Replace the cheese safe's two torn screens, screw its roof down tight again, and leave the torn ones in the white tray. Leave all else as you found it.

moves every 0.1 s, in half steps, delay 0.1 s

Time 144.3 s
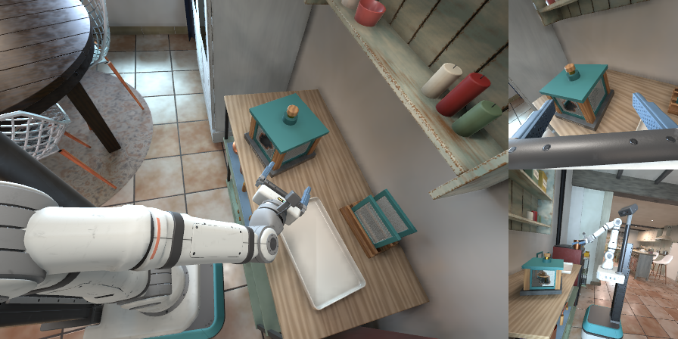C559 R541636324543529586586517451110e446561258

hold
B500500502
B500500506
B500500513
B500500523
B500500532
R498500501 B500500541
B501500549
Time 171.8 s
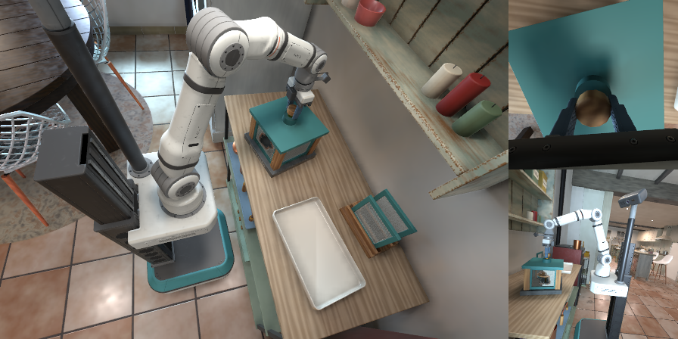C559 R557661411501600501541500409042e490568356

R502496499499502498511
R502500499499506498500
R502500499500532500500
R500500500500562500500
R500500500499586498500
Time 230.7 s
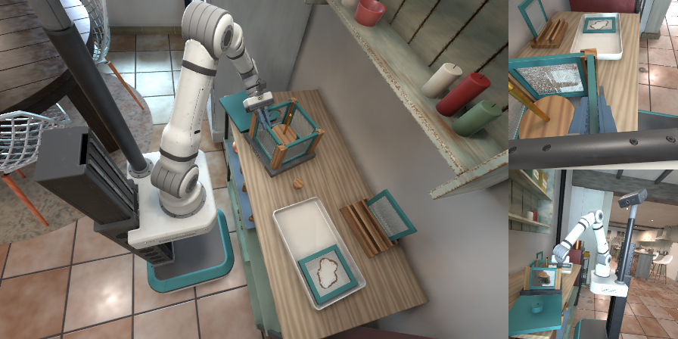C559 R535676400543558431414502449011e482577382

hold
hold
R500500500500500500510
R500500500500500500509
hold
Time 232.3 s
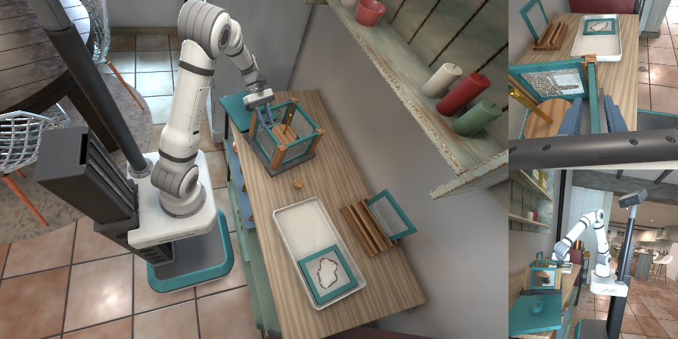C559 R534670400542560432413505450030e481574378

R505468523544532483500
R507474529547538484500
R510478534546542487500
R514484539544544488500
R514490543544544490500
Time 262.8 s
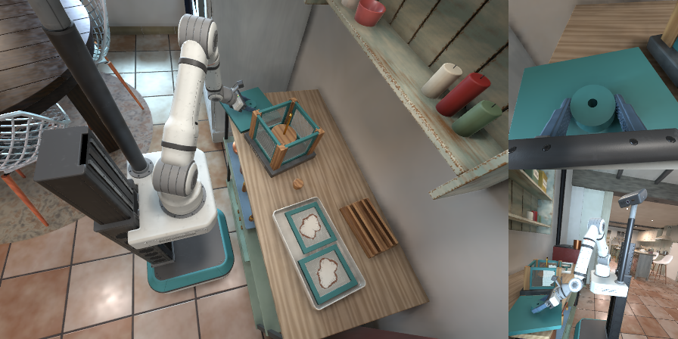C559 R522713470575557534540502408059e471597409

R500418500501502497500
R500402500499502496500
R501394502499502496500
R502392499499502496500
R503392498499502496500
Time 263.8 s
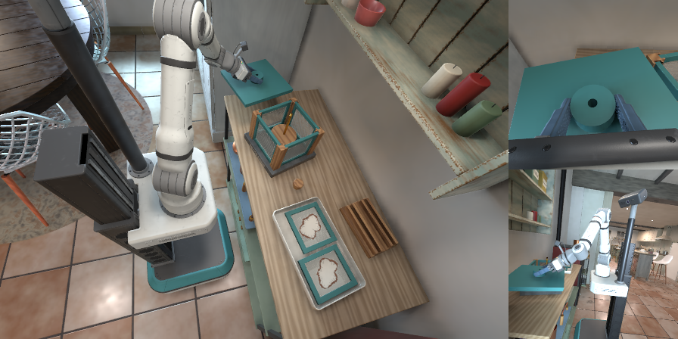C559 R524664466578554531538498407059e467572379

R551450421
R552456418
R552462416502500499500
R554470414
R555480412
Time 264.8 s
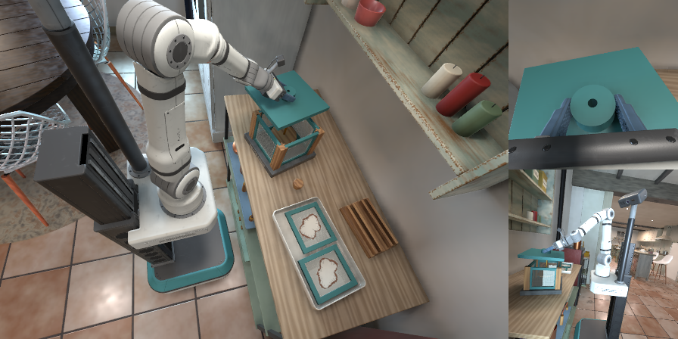C559 R553648421577555533540500408059e466561341

R521516460
R508524483499500503500
R501518497
R500506500
hold
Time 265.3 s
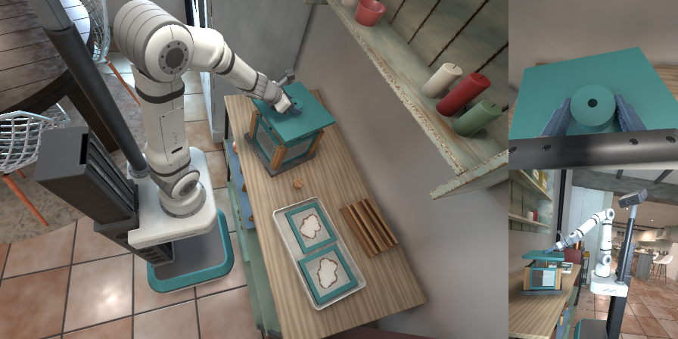C559 R558652412575557533539501408059e466561339

hold
R499510498501502497500
R499522498
R497524499
R497518499
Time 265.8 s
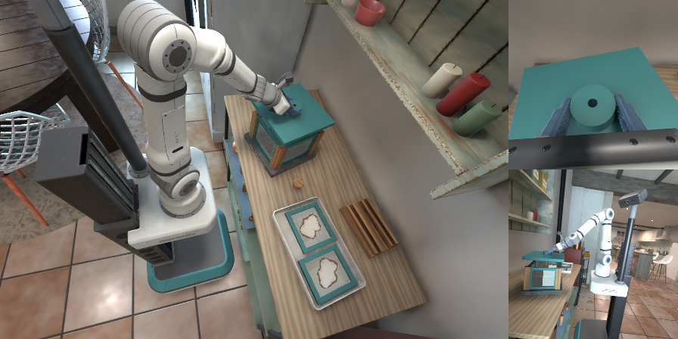C559 R558655412576556532538501408059e467561341

hold
R500502500
R500500500
hold
R499502498
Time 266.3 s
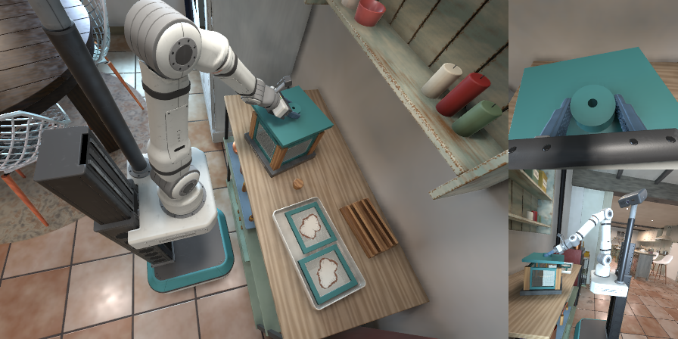C559 R558658412576556532538501408059e469561343

R500516500
R500532500
R500536500
R497530499
R497524499
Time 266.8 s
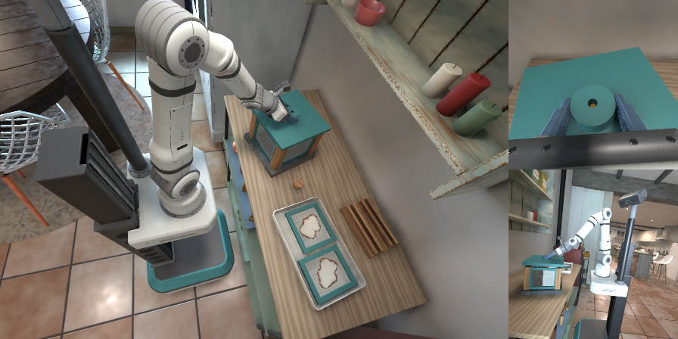C559 R558664412576556532538501408059e472562346

R500522500
R500514500
R499504498
hold
hold
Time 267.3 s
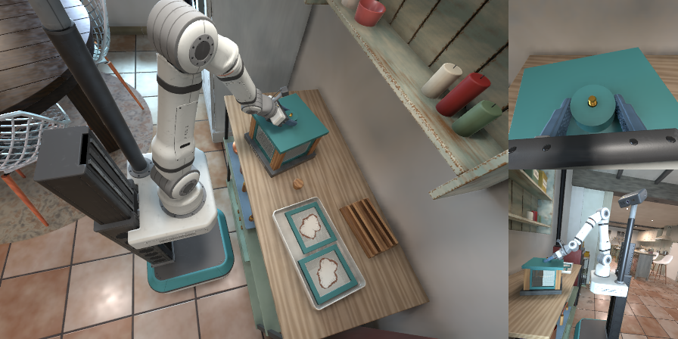C559 R558668412576556533538501408059e475563350

R500500500500500500511
hold
hold
hold
hold
hold
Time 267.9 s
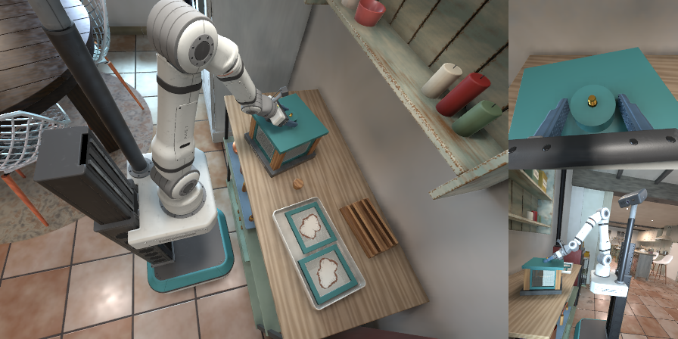C559 R558668412576556533538501408070e475563350

R487480494500500500496
R476460489
R471446485502500499500
R479446483502502499500
R508454464499510498500
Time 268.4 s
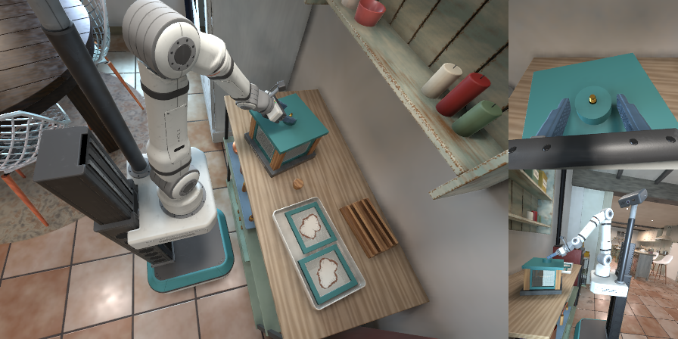C559 R553660409576555533538502408066e468561343

R535462444496520498500
R554480426494528502500
R560500416488532508500
R555516412486532512500
R548524413484532515500
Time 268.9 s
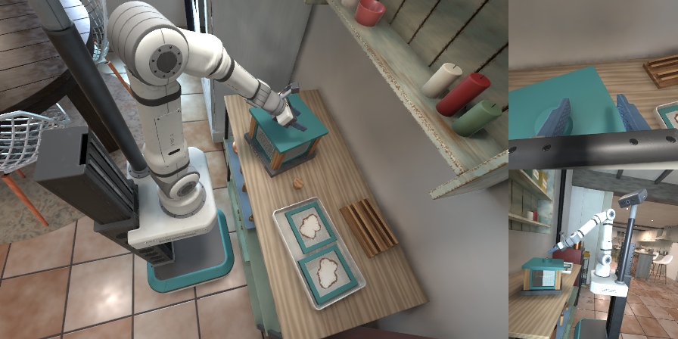C559 R564654392580559513518497402066e464560337

R541534416484530520500
R534540420486528523500
R527544425490526525500
R519546430493522529500
R512550437495520532500
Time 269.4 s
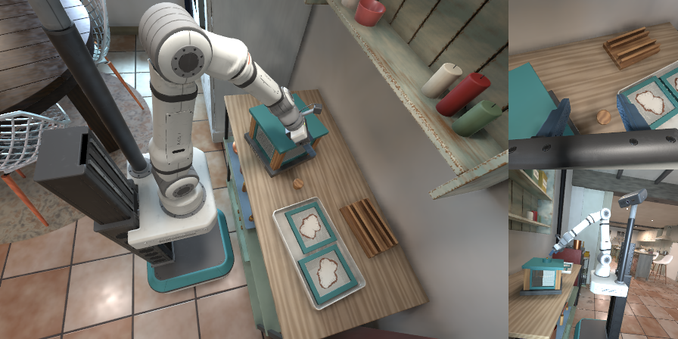C559 R574664371566574486495486401066e474562341

R507552445498518533500
R504556455500516533500
R499558462504512536500
R496560472509510535500
R495560482513508535500
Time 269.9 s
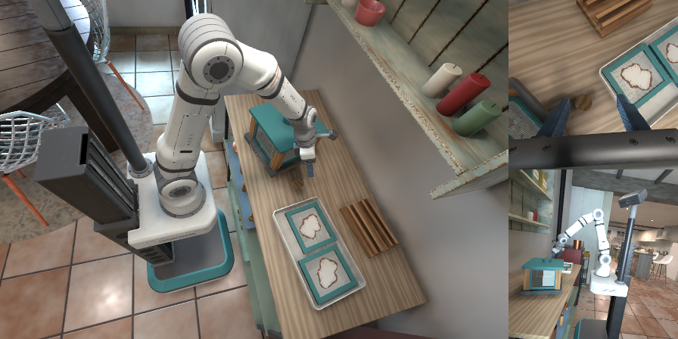C559 R576679358537590479486483402066e488565344

R494562494516506532500
R495562503520502530500
R496560512521500529500
R498554518521500525500
R498548518516500518500
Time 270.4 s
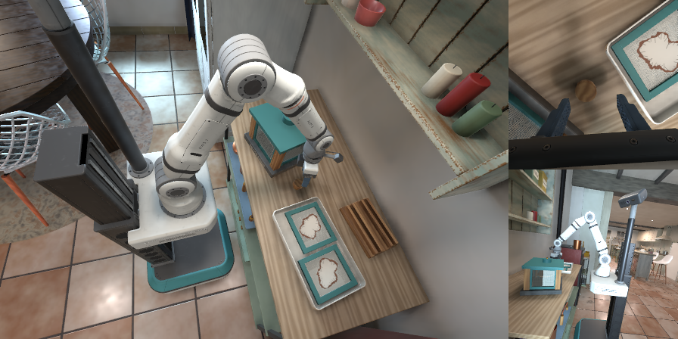C559 R575696358509599494486495401066e504572344

R498540511510500512500
R499524506504500507500
hold
hold
hold
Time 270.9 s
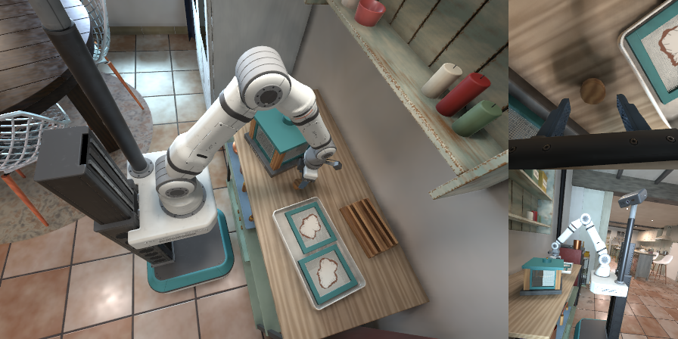C559 R575703360501600500486500401066e513577345

R498522501500498500500
R498542501
R498552501
R500550500
R500542500
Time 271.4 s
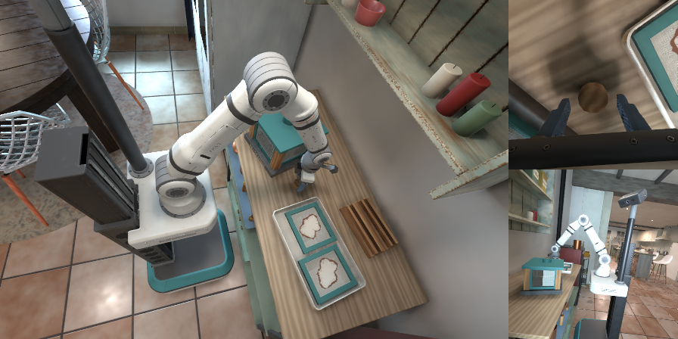C559 R574711360501600500487500401066e517580346

R500534500
R500518500
hold
hold
R500500500
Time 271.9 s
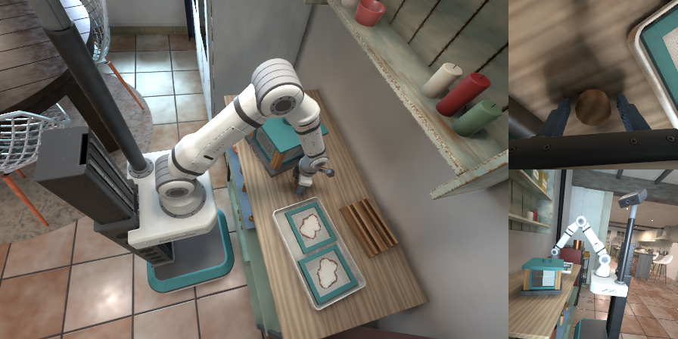C559 R574717360501600500487500401066e522584347

hold
R498500501500500500460
R497498499500500500460
R500498500500500500460
R502500499500500500460
R500500500500500500460
R500500500500500500460
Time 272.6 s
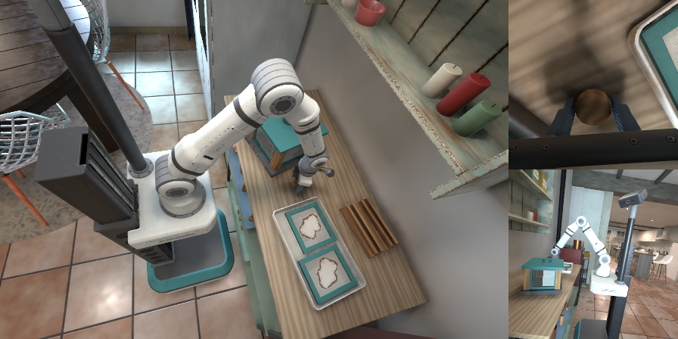C559 R574717360501600500487500401045e522584347

R500500500500500500490
R500500500500500500490
R500500500500500500490
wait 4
R500476500
R499448503
R499420506500494500500
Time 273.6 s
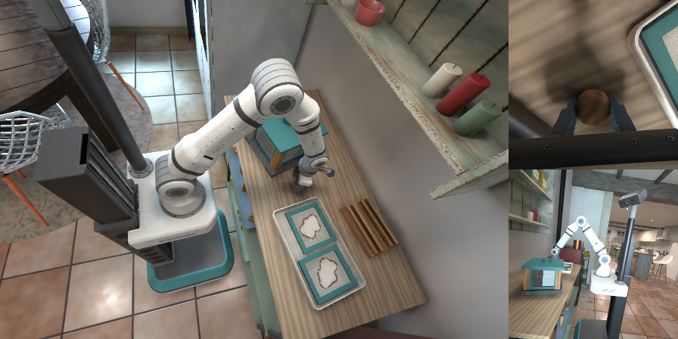C559 R574716360501600500487500401042e521583347

R500406512500490500500
R500396514500486500500
R499394517499484498500
R498394518499484498500
R496396524500484500500
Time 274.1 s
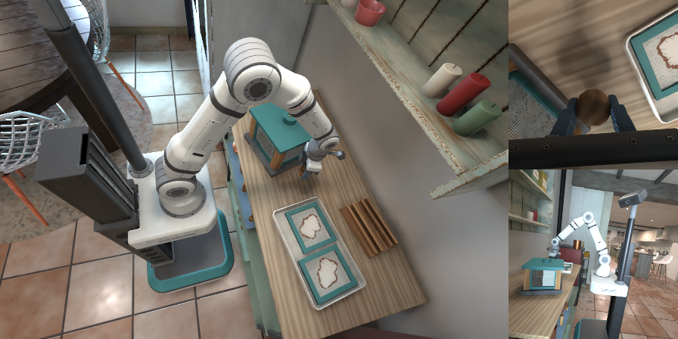C559 R574691363502600500497500400042e505572344

R493398533500484500500
R488404544500484500500
R481414558498482501500
R474424570499480503500
R469438580501482502500
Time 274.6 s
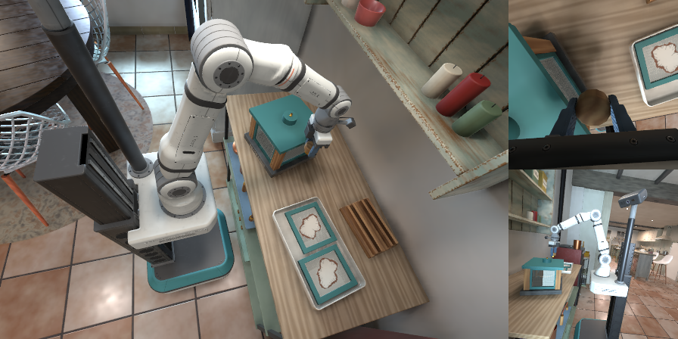C559 R571664373503600499512499401042e492566344

R466448587503482501500
R464454591501482502500
R465458592501482502500
R467462588500484500500
R470466579500484500500
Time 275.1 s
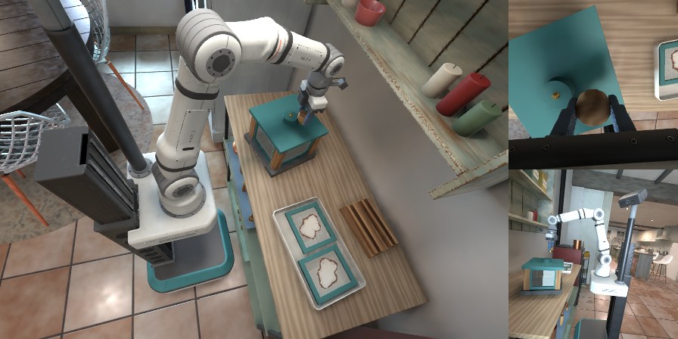C559 R562650397502600500529499404042e486565349

R476482559501488502500
R485496539501494502500
R493502519
hold
hold
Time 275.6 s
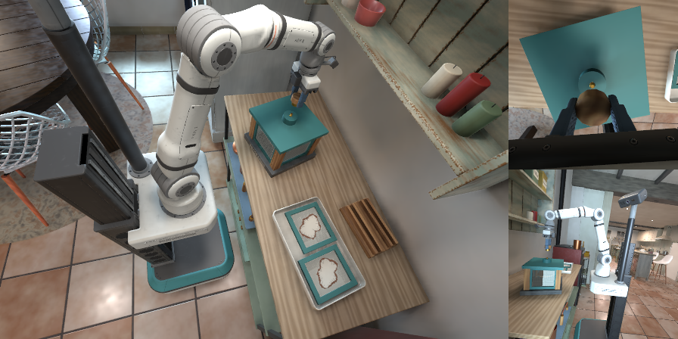C559 R556646410501600500537499407042e486566354

hold
R500518500502498499500
R498538501
R500548500
R500546500
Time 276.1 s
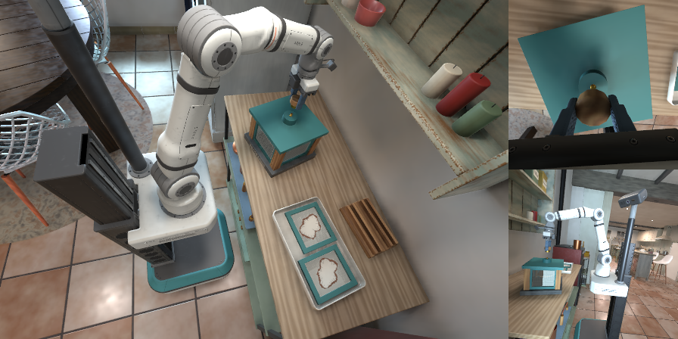C559 R556650411502600501538500407042e487567354

R499536498
R500524500
R500520500
R500518500
hold
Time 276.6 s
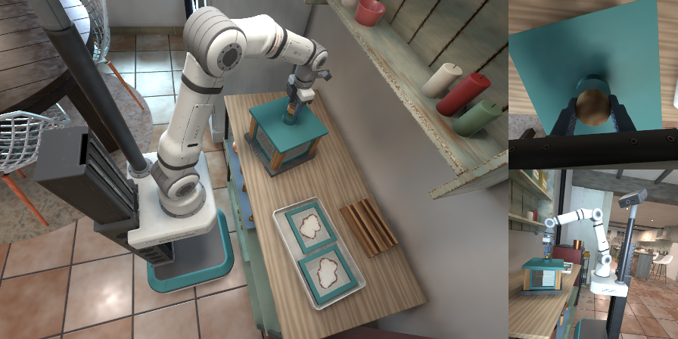C559 R556659411502600501538500407042e489568356

R500502500
hold
hold
R500502500501530502500
R500502500501564502500
R500502500501588502500
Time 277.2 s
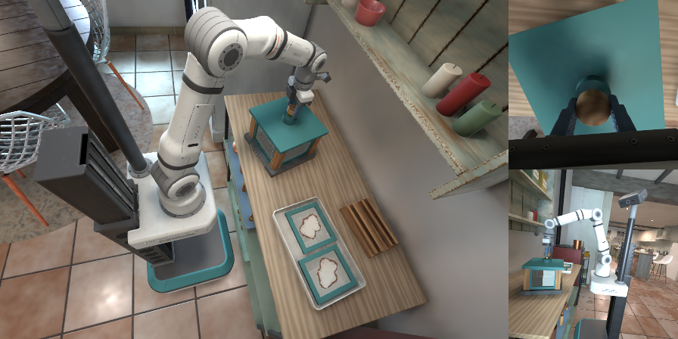C559 R556660411502600501530500405042e489568356

R500500500501600502500
R500500500500608500500
R500500500500608500500
R499500498501608502500
R499500498500608500500
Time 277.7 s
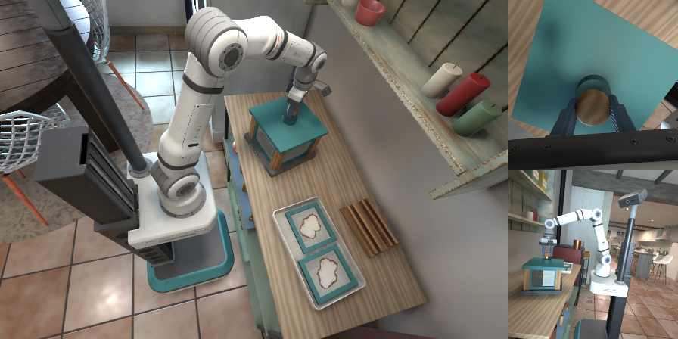C559 R556660411501600501444501417042e489568356

R499500498500608500500
R499500498500608500500
R499500498500608500500
R498500497500608500500
R498500497500608500500
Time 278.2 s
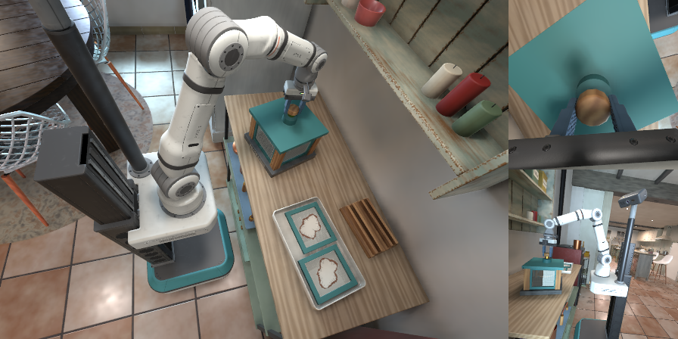C559 R557660411501600501400501503042e489568356

R496500498500608500500
R496500498500608500500
R496500498501608502500
R496500498501608502500
R496500498501606502500
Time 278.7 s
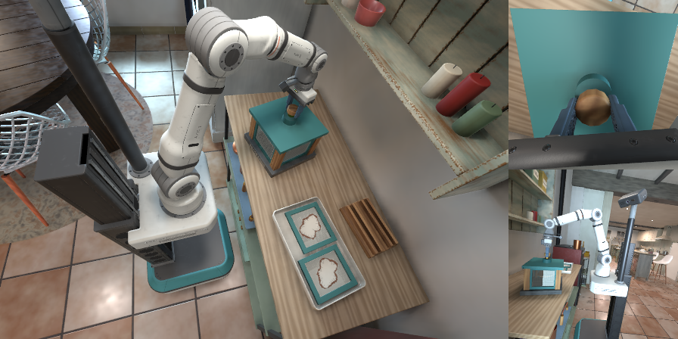C559 R557660411502600501448500585042e489568356

R494500499501606502500
R494500499501608502500
R496500501501608502500
R496500501501608502500
R496500501501608502500
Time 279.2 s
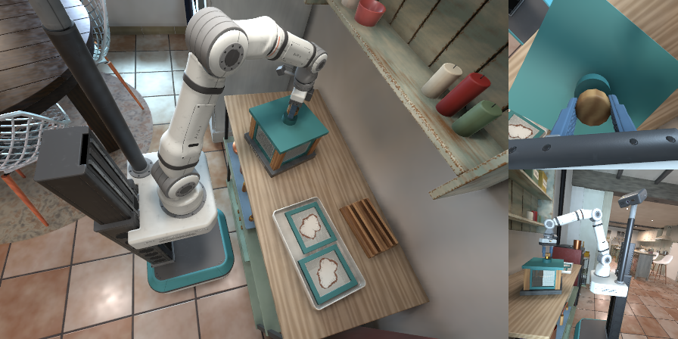C559 R557660411502600501543499590042e489568356

R496500501501608502500
R496500501501608502500
R497500502501608502500
R497500502500608500500
R497500502500606500500
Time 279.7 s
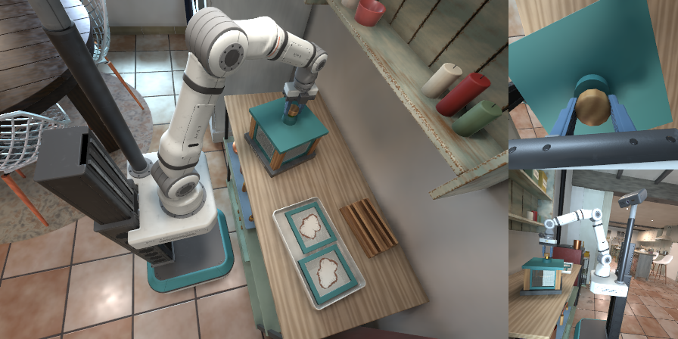C559 R557661411501600501599498513042e489568356

R498500501501594502500
R498500501502576499500
R498500501500546500500
hold
hold
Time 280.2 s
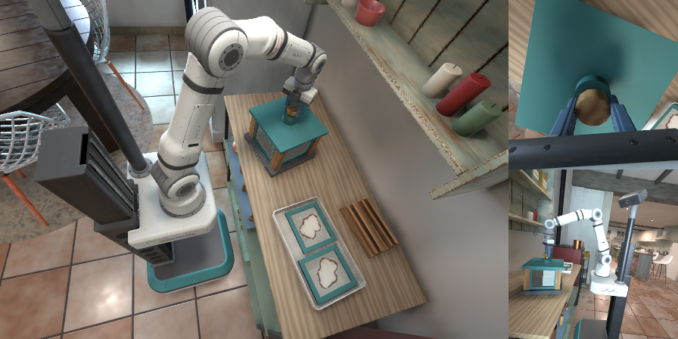C559 R556661411501600501581499441042e489568356

hold
R498500501500500500511
hold
hold
hold
hold
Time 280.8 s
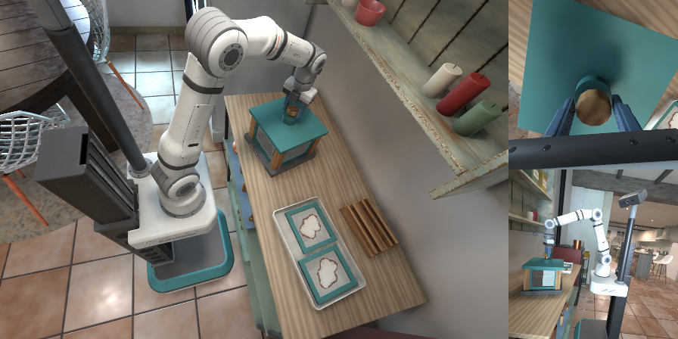C559 R556661411502600501580499440053e489568356

hold
R500500500500482500500
R500500500500454500500
R500500500500426500500
R500500500500406500500
R500500500500394500500
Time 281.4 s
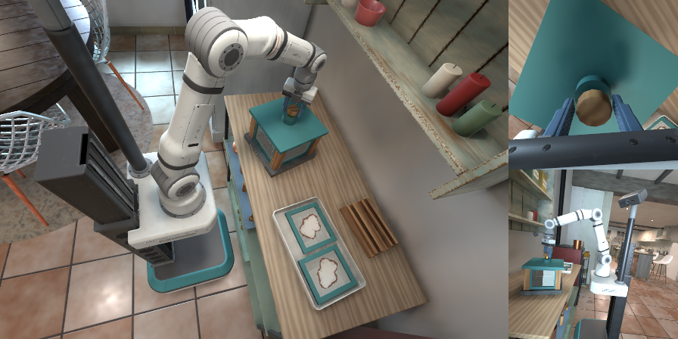C559 R556661411502600501595499468053e489568356

R500498500500392500500
R500498500500392500500
R500500500500392500500
R500500500500392500500
R500500500500392500500
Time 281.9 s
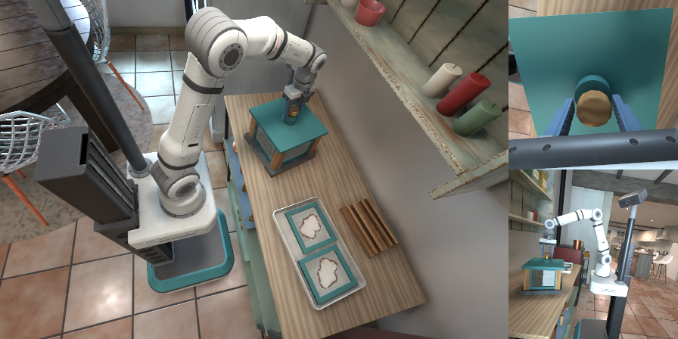C559 R556661411502600501579498561053e489568356

R500500500500392500500
R499500498500392500500
R499500498500392500500
R500498500500392500500
R500500500500392500500
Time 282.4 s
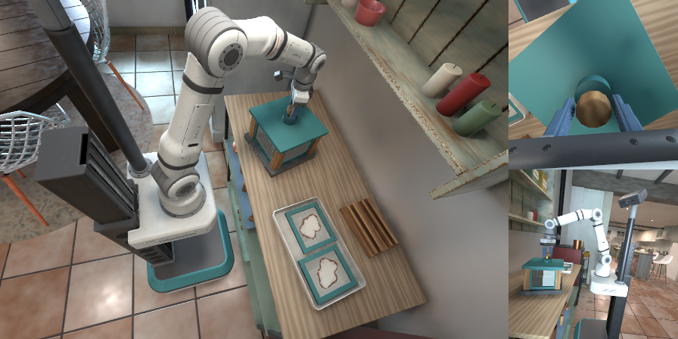C559 R556661411502600501491499600053e489568356

R500500500500392500500
R500500500500392500500
R500500500500392500500
R500500500500392500500
R500498500500392500500
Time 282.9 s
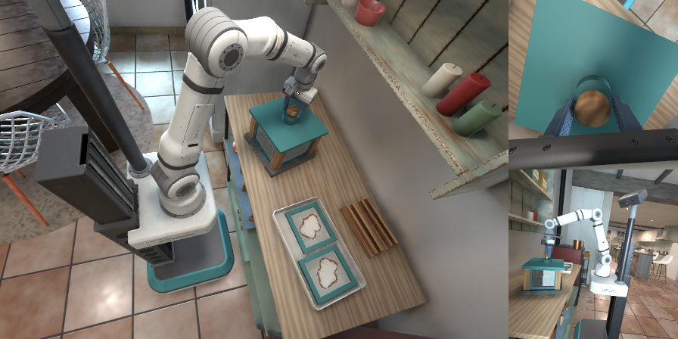C559 R556661411501600501411501547053e489568356

R500498500500392500500
R500500500499392498500
R500500500501392497500
R500500500502392499500
R499500498500392500500
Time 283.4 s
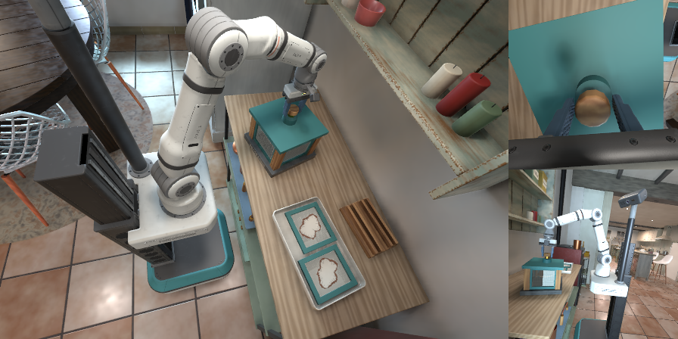C559 R556661411502600501413502451053e489568356

R500500500500392500500
R500500500500392500500
R500500500500392500500
R500500500500398500500
R500498500500410500500
